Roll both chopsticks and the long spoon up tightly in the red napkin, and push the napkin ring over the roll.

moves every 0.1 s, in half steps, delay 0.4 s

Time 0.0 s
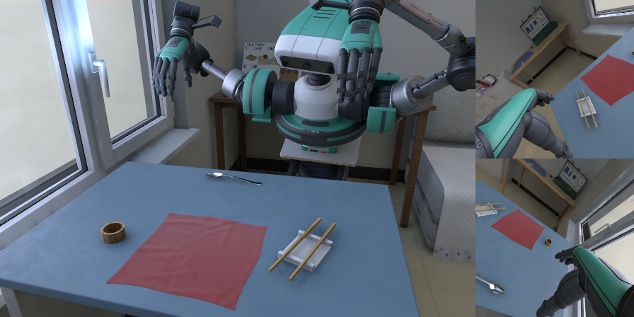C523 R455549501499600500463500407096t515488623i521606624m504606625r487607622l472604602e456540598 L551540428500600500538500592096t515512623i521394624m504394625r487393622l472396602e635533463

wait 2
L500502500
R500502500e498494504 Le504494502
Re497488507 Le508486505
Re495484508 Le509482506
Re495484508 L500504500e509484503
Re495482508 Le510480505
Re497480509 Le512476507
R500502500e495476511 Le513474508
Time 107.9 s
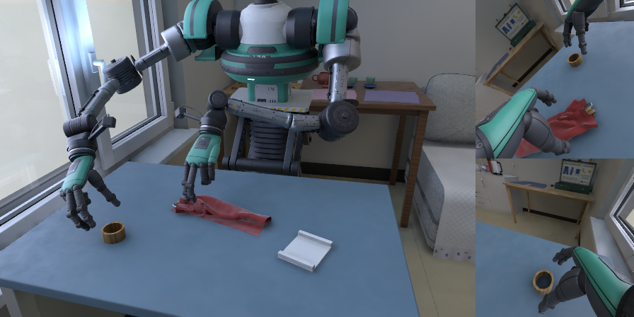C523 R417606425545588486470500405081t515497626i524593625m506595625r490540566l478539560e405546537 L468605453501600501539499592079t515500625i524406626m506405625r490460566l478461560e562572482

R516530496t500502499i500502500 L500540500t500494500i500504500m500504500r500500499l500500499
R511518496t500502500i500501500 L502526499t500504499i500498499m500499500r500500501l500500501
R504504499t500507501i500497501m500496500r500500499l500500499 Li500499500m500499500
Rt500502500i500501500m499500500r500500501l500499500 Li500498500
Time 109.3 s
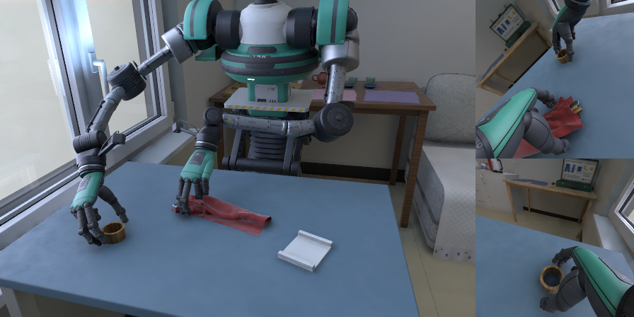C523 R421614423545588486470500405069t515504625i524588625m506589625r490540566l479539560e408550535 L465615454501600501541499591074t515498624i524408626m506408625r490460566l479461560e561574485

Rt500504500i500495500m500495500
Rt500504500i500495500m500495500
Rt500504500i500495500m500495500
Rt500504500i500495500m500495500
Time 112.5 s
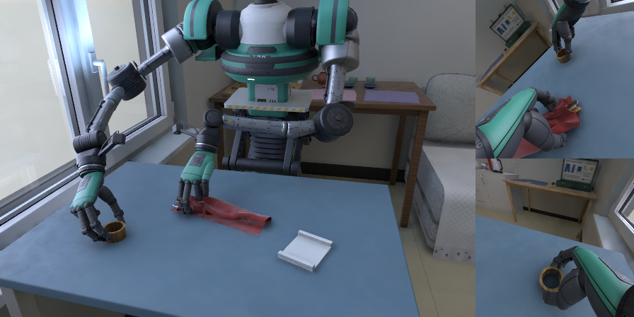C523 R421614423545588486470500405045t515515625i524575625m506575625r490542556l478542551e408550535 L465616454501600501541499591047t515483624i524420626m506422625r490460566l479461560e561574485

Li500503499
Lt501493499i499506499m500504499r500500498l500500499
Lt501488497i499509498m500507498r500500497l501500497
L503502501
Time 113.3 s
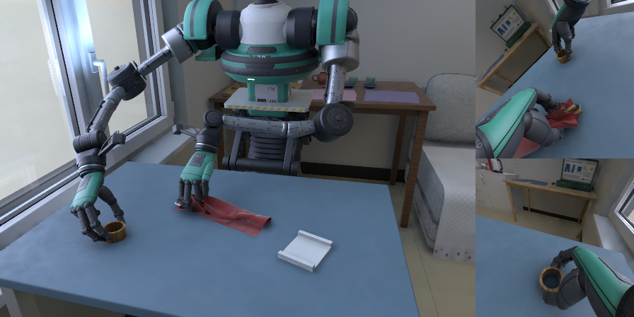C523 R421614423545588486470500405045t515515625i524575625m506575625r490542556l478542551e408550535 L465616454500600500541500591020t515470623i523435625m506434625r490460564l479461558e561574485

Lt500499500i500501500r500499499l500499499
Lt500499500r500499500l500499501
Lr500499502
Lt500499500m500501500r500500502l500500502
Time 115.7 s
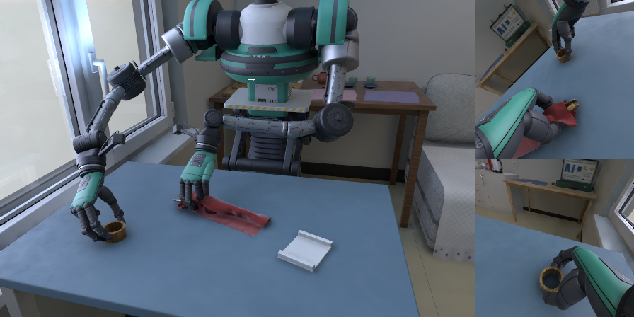C523 R421614423545588486470500405045t515515625i524575625m506575625r490542556l478542551e408550535 L465616454500600500541499591006t516463622i523442625m506442624r490457556l478458551e561574485

Li500506498m500505498
Lt500491497
hold
Lm500505498
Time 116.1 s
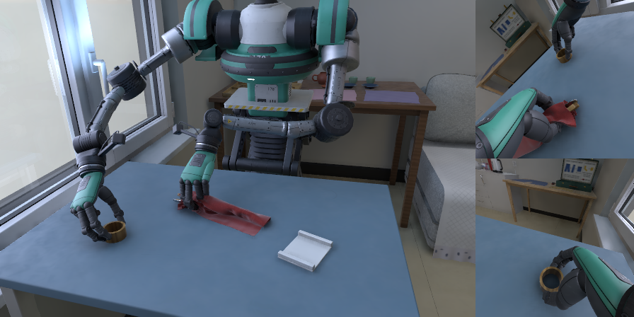C523 R421614423545588486470500405045t515515625i524575625m506575625r490542556l478542551e408550535 L465616454500600500541499591005t516463623i523442625m506443625r490457556l478458551e561574485

hold
hold
hold
hold
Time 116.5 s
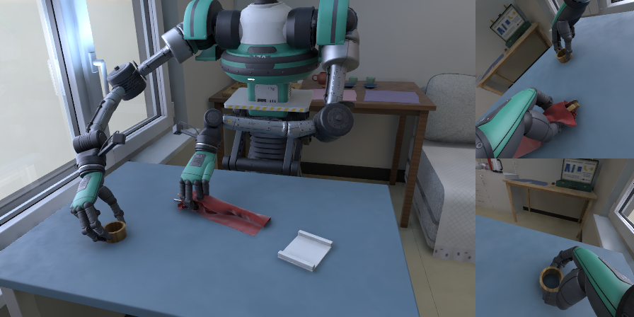C523 R421614423545588486470500405045t515515625i524575625m506575625r490542556l478542551e408550535 L465616454500600500541499591005t516463623i524443625m506443625r490457556l478458551e561574485

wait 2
Re505512502
Re515528505
R502500499e520534507
Re522534507
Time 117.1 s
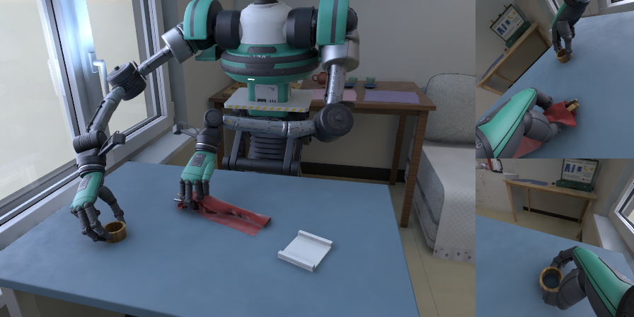C523 R421614423545588486470500405045t515515625i524575625m506575625r490542556l478542551e408550535 L465616454500600500541499591005t515463623i524443625m506443625r490457556l478458551e561574485

Re525534503
R499498498e527534503
Re529532502
R498500501
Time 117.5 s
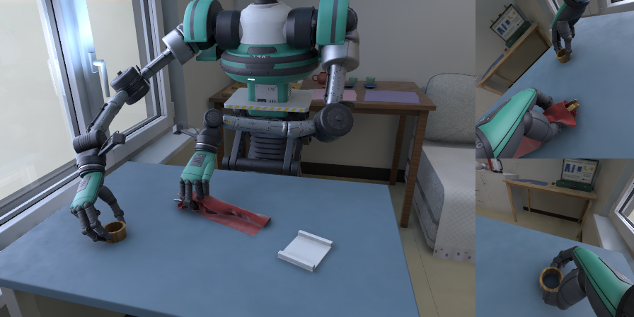C523 R422614423545588486470500405045t515515625i524575625m506575625r490542556l478542551e412557536 L465616454500600500541499591005t515463623i524443625m506443625r490457556l478458551e561574485

hold
hold
hold
hold
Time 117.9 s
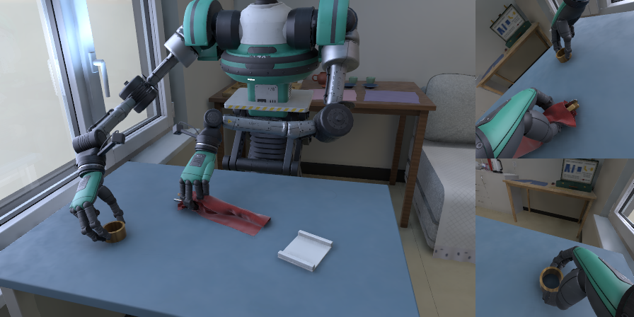C523 R422614423545588486470500405045t515515625i524575625m506575625r490542556l478542551e417562536 L465616454500600500541499591005t515463623i524442625m506443625r490457556l478458551e561574485

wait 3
R500496500
R502472499
R503448501
R502444506500502496500
R502454512503506490500
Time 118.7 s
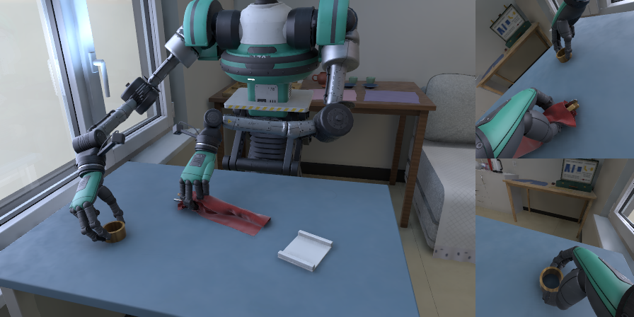C523 R421614423545588486470500405045t515515625i524575625m506575625r490542556l478542551e416562536 L465616454500600500541499591005t515463623i524443625m506443625r490457556l478458551e561574485

R506468521505516479500 L501494497502500506500
R508478531506524466500 L502484495504498511500
R508484540509526460500 L504476492506496515500
R509486541509526460500 L502474493506496517500
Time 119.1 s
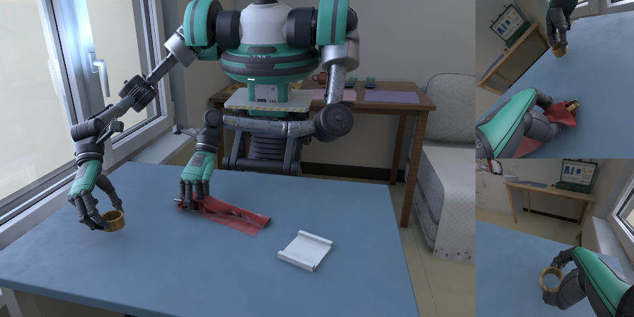C523 R422605424546587486469501405045t515515625i524575625m506575625r490542556l478542551e413560539 L465616454500600500541499591005t515463623i524443625m506443625r490457556l478458551e561574485

R511490541509526460500 L504476492506496517500
R512492538509526460500i500491499m499492498r500501500 L503474490506496517500
R510490539509526460500 L503474490506496517500
R511490541507526461500 L505476490506496515500
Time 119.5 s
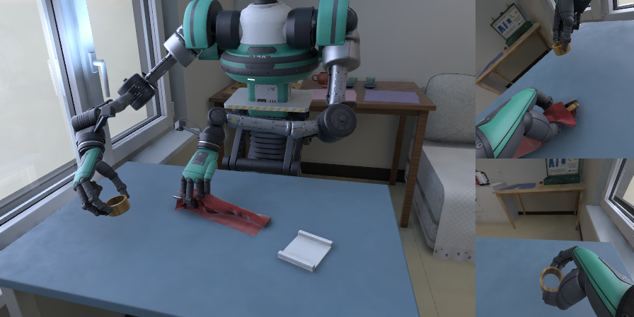C523 R424599431563575480454515412045t515515625i524575625m506575625r490542556l478542551e411561548 L465612453492600504539500592005t515463623i524442625m506443625r490457556l478458551e565575485

R512492543507526461500 L504476492508496514500
R514492542509524460500e508506550 L504478494508496514500
R513490540509524460500 L502484495
R515492539508526459500
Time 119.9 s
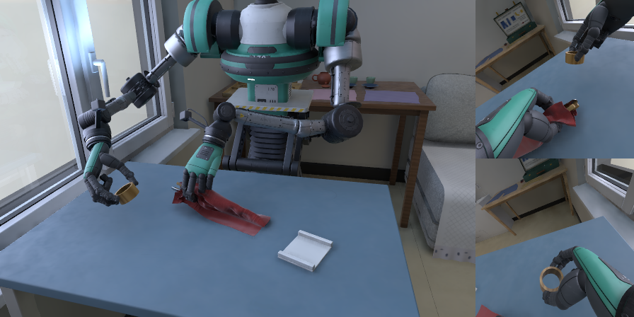C523 R427597439577555469445535424045t515515625i524575626m505575625r490543556l478542551e411562559 L466607451479598508536500593005t515463623i524442625m506443625r490457556l478458551e569576485

R514492542509526460500
R515492541509526460500
R517492540507526461500
R519494538507526461500
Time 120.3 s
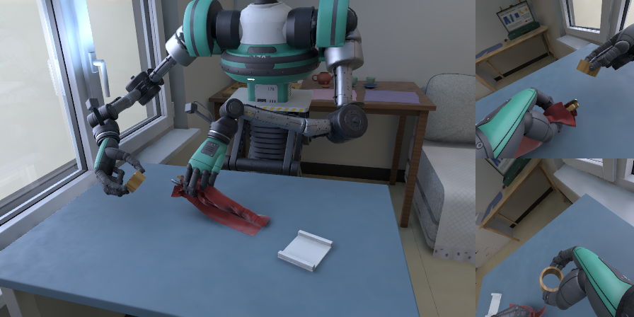C523 R430594447583534456445556438045t515515625i524575626m505575625r490543556l478542551e413562571 L466603450472595511535499594005t515463623i524443625m506443625r490457556l478458551e570576486

R520498531506522466500
R523504521507518472500
R527512509504510482500
R532516499
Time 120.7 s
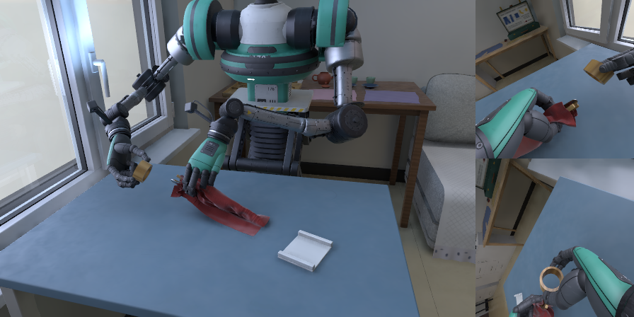C523 R433592456579513440453574453045t515515625i524575626m505575625r490543556l478542551e416562583 L466603450472595511535499594005t515463623i524443625m506443625r490457556l478458551e570576486

R533524492 L500500500501500502500
R533524490
R521516492
hold
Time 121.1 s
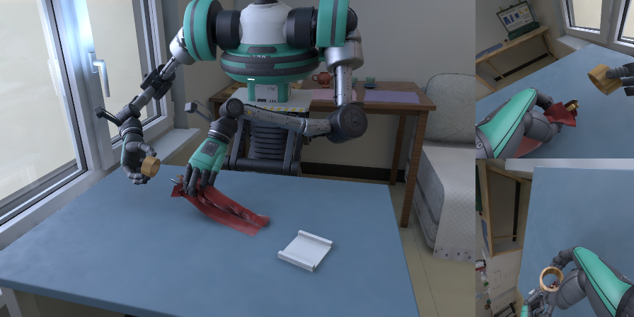C523 R438593459573501432462584461045t515515625i524575626m505575625r490543556l478542551e421564586 L466603450472595511535499594005t515463623i524443625m506443625r490457556l478458551e570576486

hold
R500498500
R498498501
R481494505
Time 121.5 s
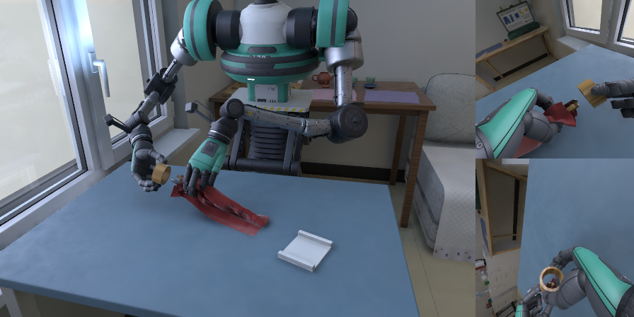C523 R444597457573501432462584460045t515515625i524575626m505575625r490543556l478542551e423567585 L466603450471595511535499594005t515463623i524443625m506443625r490457556l478458551e571576486

R462492506 L500502500
R456496486 L498512501
R456500463 L496522500
R458504445 L496526500
R459506436501502502500 L497526503
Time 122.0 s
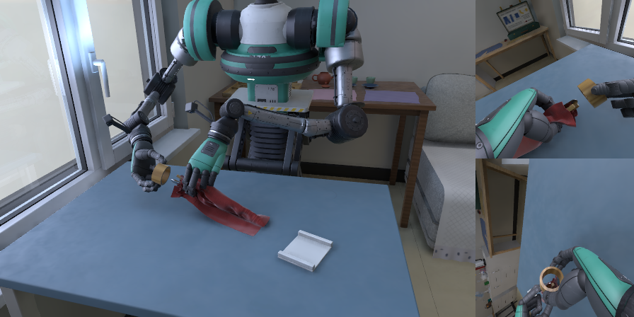C523 R441596458573501432462584460045t515515625i524575626m505575625r490543556l478542551e421565585 L466603450471595511535499594005t515463623i524443625m506443625r490457556l478458551e571576486

R458508434 L498524507
R456508435 L500520511
R456508435 L500516513500500496500
R460506438 L502514510500500489500e491496493
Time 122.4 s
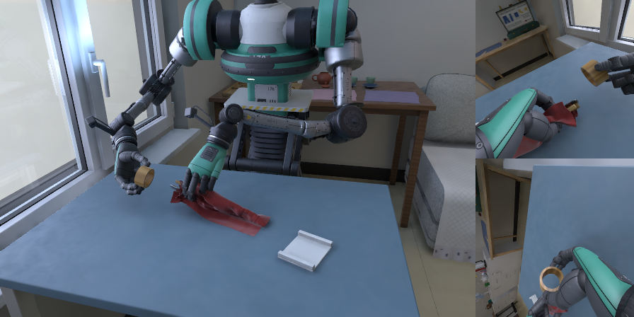C523 R431596449574501432462584460045t515515625i524575626m505575625r490543556l478542551e419568574 L465608450471595511535499594005t515463623i524443625m506443625r490457556l478458551e570577487

R475504462 L499510509503502480500
L497508510508506469500
L496506512508506465500
L498506511507506467500
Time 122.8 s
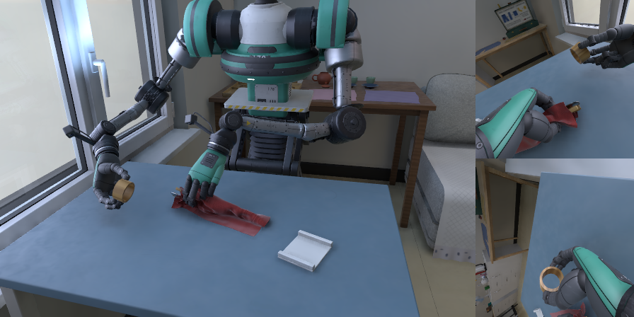C523 R422598435573501432462583460045t515515625i524575626m505575625r490543556l478542551e419570558 L465612452474596512535498594005t515463623i524443625m506443625r490457556l478458551e570577488

L498502507505504479500
hold
hold
R500498500
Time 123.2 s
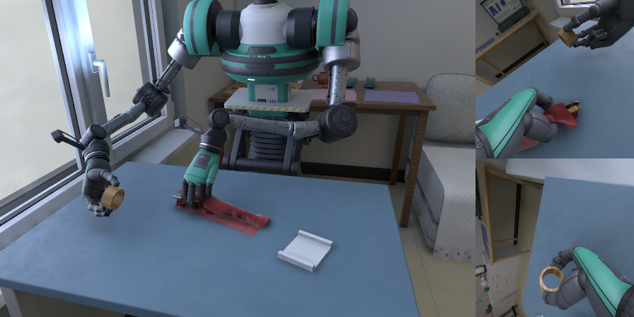C523 R420599432573502432461583461045t515515625i524575626m505575625r490543556l478542551e420570556 L465615454496599517536486592005t515463623i524443625m506443625r490457556l478458551e560574485

hold
hold
hold
hold
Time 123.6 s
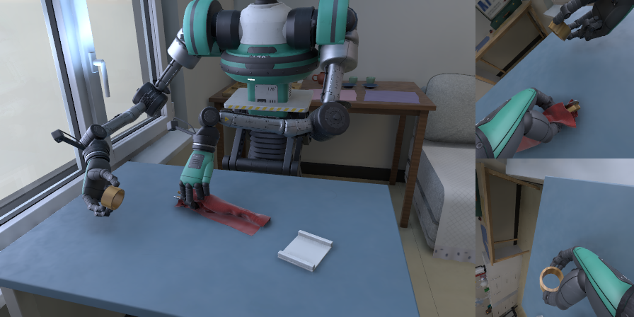C523 R420599432573502432461583461045t515515625i524575626m505575625r490543556l478542551e419570556 L466615455502598518536482591005t515463623i524443625m506443625r490457556l478458551e558573484

Ri498490498m501492498
hold
hold
Lt501495498i499502499m500502498r500500501l500501501
Lt500506501i500493501m500493500r500503503
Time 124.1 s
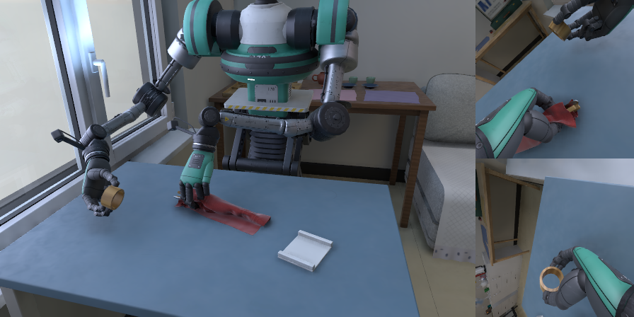C523 R420599432573502432461583461045t515515625i524575626m506575625r490543556l478542551e419570556 L466615455502598518536482591005t515463623i524443625m506443625r490457556l478458551e558573484

L501500502t500516502i500484501m500484501r500503505l501503505
Lt500519502i500483501m500483501r500502508l501502505
Li500488500
Lt500507500i500494500m500494500
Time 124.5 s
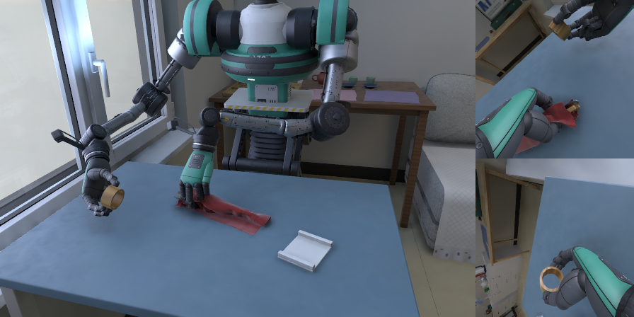C523 R420599432573502432461583461045t515515625i524575626m506575625r490543556l478542551e419570556 L466615455502598518536482591006t515463623i524442625m506442624r490458557l478459552e558573484

Li500496500m500497500r500500502l500500502
hold
Lr500500501
Ll501500502
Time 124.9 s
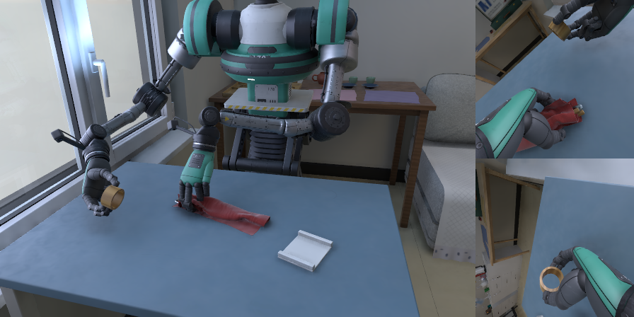C523 R420599432573502432461583461045t515515625i524575626m506575625r490543556l478542551e419570556 L466615455502598518536482592040t515481625i524426626m506426625r490460565l478461557e558573484

L500490500i500498500
L499476498
L493466494496500500500i500501500
L487462488487500500500m500501500
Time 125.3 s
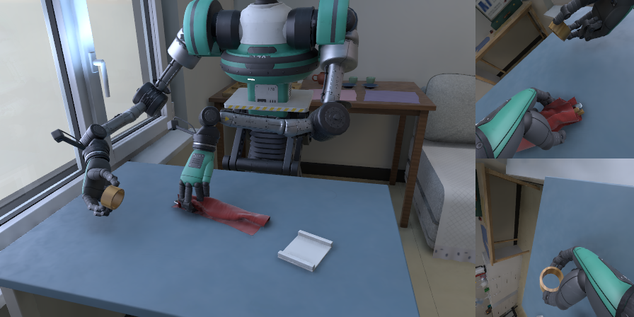C523 R420599432573502432461583461045t515515625i524575626m506575625r490543556l478542551e419570556 L466615455502598518536483592042t515482625i524425625m506425625r490460566l478461558e558573484

L478462481480500503500
L472464472475500503500
L478472476479500501500
hold
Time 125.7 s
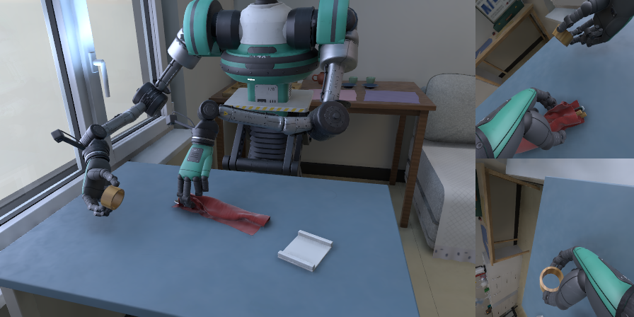C523 R420599432573502432461583461045t515515625i524575626m506575625r490543556l478542551e419570556 L464608453502599514536487592043t515482625i524424626m506424625r490460566l479461560e556572483

hold
hold
L500500500
Lt500501500i500499500m500499500
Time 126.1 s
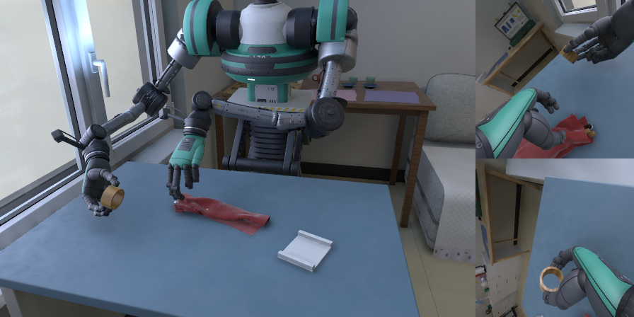C523 R420599432573502432461584461045t515515625i524575626m506575625r490543556l478542551e419570556 L460603449501600501536499593042t515482625i524425626m506425625r490460566l479461560e553569481

R501502497496492512500 L504500500500502500500t500502500i500498500m500498500
R500504496493480528500 L513500501t500501500i500499500m500499500
R500504496493474539500 L518502504500502500500t500504500i500496500m500496500
R500502496492472541500 L517502504500504500500t500501500i500499500m500499500
R503504497492472541500 L516502503500504500500t500505500i500495500m500495500
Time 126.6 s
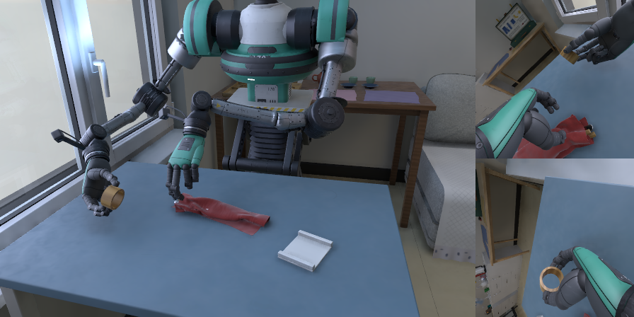C523 R420599432574503433459582459045t515515625i524575626m506575625r490543556l478542551e419570556 L460603449500600500537499593044t515483625i524424626m506424625r490460566l479461560e554570481

R503504497492472541500 L516502503500504500500t500501500i500499500m500499500
R503504497490472542500 L518502502t500506500i500494500m500494500e521500494
R503504497490472542500 L518502504500502500500t500501500i500499500m500499500
R503504497492472541500 L518500502500504500500t500506500i500494500m500494500
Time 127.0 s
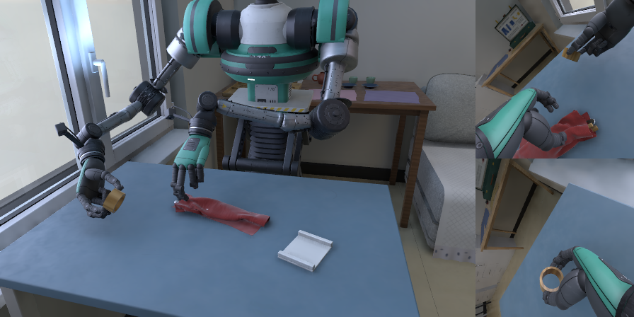C523 R421601431583524449447565445045t515515625i524575626m506575625r490543556l478542551e417568552 L464604449500600500539500592049t515485625i524421626m506421625r490460566l479461560e558571481

R505504496492472541500 L517502504t500501500i500499500m500499500
R505504496492472541500 L518502502500504500500t500506500i500494500m500494500
R505504496491472540500 L518506502t500502500i500499500m500499500
R507506497491472540500 L516510503500502500500t500506500i500494500m500494500
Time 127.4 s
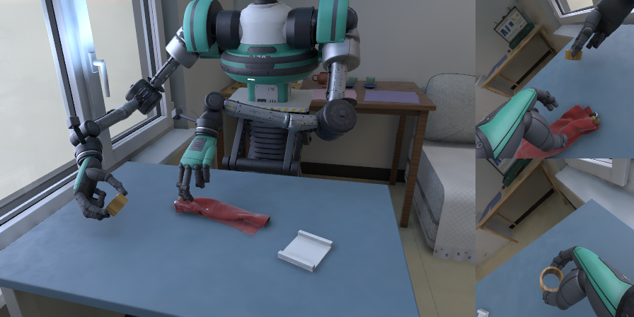C523 R421603431581547465444543429045t515515625i524575626m506575625r490543556l478542551e416566549 L468604450500600500541500591057t515489625i524417626m507417625r490460566l479461560e562571480

R507506497490472542500 L511514502500502500500
R507508497490474542500 L505520502
R508510499491474540500 L503528501
R506510500494476534500 L502534499
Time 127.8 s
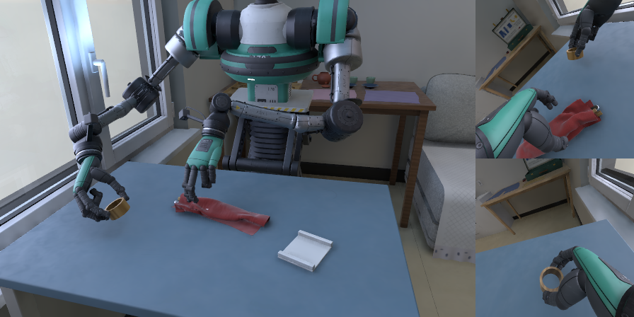C523 R422605431569568478451522416045t515515625i524575626m506575625r490543556l478542551e414564546 L471605450500600500543500590065t515493625i524413626m507413625r490460566l479461560e567572481

R506510498493482528500 L500536500
R504516499496488517500 L500526500
R503520501
R501522502
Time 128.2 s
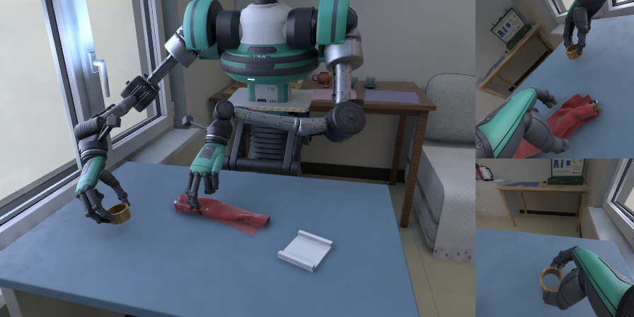C523 R422608431550585485465504406045t515515625i524575626m506575625r490543556l478542551e413562546 L472611451500600500544500590073t515497625i524409626m507409625r490460566l479461560e568573482

R500526500t502519497m499492498
R500520500
hold
hold
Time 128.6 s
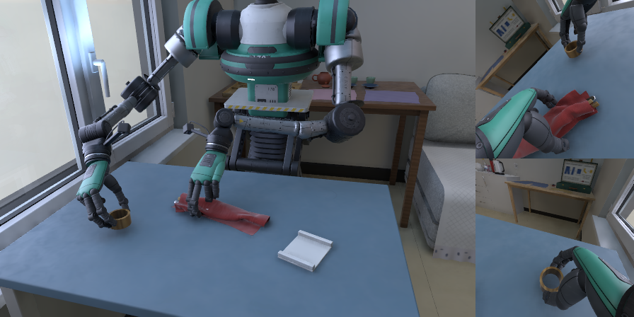C523 R423612431545588486470500405045t515515625i524575626m506575625r490543556l478542551e414563545 L472615451500600500544500590073t515497625i524409626m507409625r490460566l479461560e568574483

hold
hold
hold
L500502500
L501504502
